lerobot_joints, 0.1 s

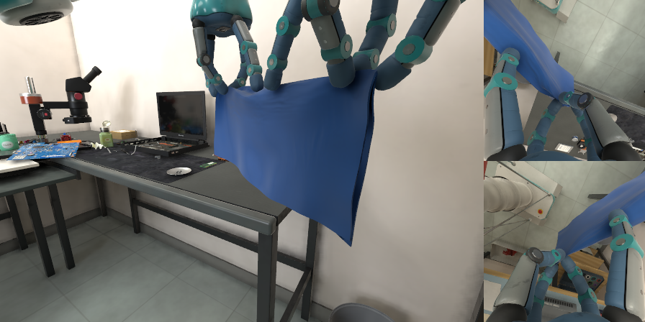R joints 119 15 -73 86 113 -89 112, 326 104 194, 0 1 -100, 97 -26 0, 0, tips 0 -8 121, 76 0 122, 0 3 118, -22 0 123. L joints 85 77 -54 115 -71 103 -135, 401 294 194, -1 -1 -100, -97 26 1, 0, tips 0 -1 121, 76 0 122, 0 -14 121, -23 0 124. Torso joints 337. Base. Head 39 15. Camera 152 59 175, 75 61 -26, 63 -78 0
{"right_j1.pos": 119.3, "right_j2.pos": 14.7, "right_j3.pos": -72.6, "right_j4.pos": 85.9, "right_j5.pos": 112.7, "right_j6.pos": -88.9, "right_j7.pos": 112.0, "right_grip.pos": 0, "right_thumb_x.pos": 0.0, "right_thumb_y.pos": -7.8, "right_thumb_z.pos": 121.0, "right_index_x.pos": 75.6, "right_index_y.pos": 0.0, "right_index_z.pos": 122.1, "right_middle_x.pos": 0.0, "right_middle_y.pos": 2.7, "right_middle_z.pos": 118.2, "right_ring_x.pos": -21.8, "right_ring_y.pos": 0.0, "right_ring_z.pos": 123.1, "left_j1.pos": 85.5, "left_j2.pos": 77.4, "left_j3.pos": -54.1, "left_j4.pos": 115.1, "left_j5.pos": -70.9, "left_j6.pos": 102.7, "left_j7.pos": -134.8, "left_grip.pos": 0, "left_thumb_x.pos": 0.0, "left_thumb_y.pos": -0.9, "left_thumb_z.pos": 120.7, "left_index_x.pos": 75.9, "left_index_y.pos": 0.0, "left_index_z.pos": 121.8, "left_middle_x.pos": 0.0, "left_middle_y.pos": -14.0, "left_middle_z.pos": 120.5, "left_ring_x.pos": -22.5, "left_ring_y.pos": 0.0, "left_ring_z.pos": 123.6, "t1.pos": 336.9, "forward.pos": 0.0, "left.pos": 0.0, "turn_left.pos": 0.0, "pan.pos": 38.9, "tilt.pos": 15.0}

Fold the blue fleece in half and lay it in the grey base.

{"right_j1.pos": 119.3, "right_j2.pos": 14.8, "right_j3.pos": -72.6, "right_j4.pos": 86.1, "right_j5.pos": 112.7, "right_j6.pos": -88.9, "right_j7.pos": 112.1, "right_grip.pos": 0, "right_thumb_x.pos": 0.0, "right_thumb_y.pos": 11.1, "right_thumb_z.pos": 107.4, "right_index_x.pos": 74.9, "right_index_y.pos": 0.0, "right_index_z.pos": 122.3, "right_middle_x.pos": 0.0, "right_middle_y.pos": -19.0, "right_middle_z.pos": 100.1, "right_ring_x.pos": -21.6, "right_ring_y.pos": 0.0, "right_ring_z.pos": 123.1, "left_j1.pos": 85.5, "left_j2.pos": 77.5, "left_j3.pos": -54.0, "left_j4.pos": 115.3, "left_j5.pos": -70.8, "left_j6.pos": 102.7, "left_j7.pos": -134.6, "left_grip.pos": 0, "left_thumb_x.pos": 0.0, "left_thumb_y.pos": -18.5, "left_thumb_z.pos": 105.8, "left_index_x.pos": 75.6, "left_index_y.pos": 0.0, "left_index_z.pos": 121.9, "left_middle_x.pos": 0.0, "left_middle_y.pos": 12.1, "left_middle_z.pos": 102.3, "left_ring_x.pos": -21.8, "left_ring_y.pos": 0.0, "left_ring_z.pos": 123.4, "t1.pos": 337.0, "forward.pos": 15.8, "left.pos": 0.0, "turn_left.pos": 0.0, "pan.pos": 38.9, "tilt.pos": 15.0}
